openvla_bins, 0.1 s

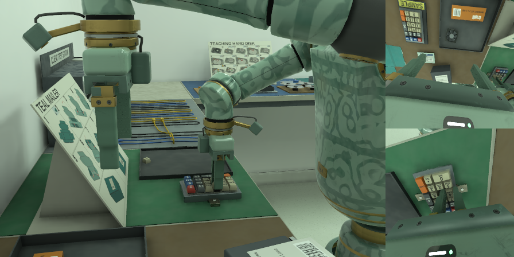R 57 124 916, -1 96 27, 15 27 -95, 18. L -96 17 502, 0 96 27, -3 -27 96, 110. Base. Camera 408, 0 -96 -27

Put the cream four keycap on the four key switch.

128 129 128 128 128 128 76 128 128 128 128 128 128 255 128 128 128
